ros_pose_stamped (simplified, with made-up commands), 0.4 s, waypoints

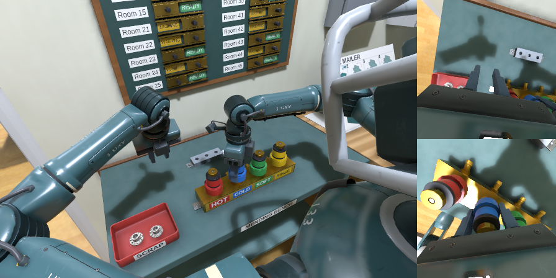R 421 7 78, -2 2 -100, 74 -68 -2, 53. L 500 212 162, 37 2 -93, 6 -100 0, 29. Base. Camera 7 243 552, 76 -28 -59, -39 -92 -7
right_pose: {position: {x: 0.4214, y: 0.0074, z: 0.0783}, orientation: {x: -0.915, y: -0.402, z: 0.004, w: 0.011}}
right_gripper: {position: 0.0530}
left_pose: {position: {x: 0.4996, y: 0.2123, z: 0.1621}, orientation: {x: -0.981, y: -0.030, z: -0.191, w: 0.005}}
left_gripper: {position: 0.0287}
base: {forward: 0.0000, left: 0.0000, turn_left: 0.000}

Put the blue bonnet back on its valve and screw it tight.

right_pose: {position: {x: 0.4218, y: 0.0074, z: 0.0710}, orientation: {x: -0.915, y: -0.402, z: 0.004, w: 0.011}}
right_gripper: {position: 0.0452}
left_pose: {position: {x: 0.4996, y: 0.2123, z: 0.1622}, orientation: {x: -0.981, y: -0.030, z: -0.191, w: 0.005}}
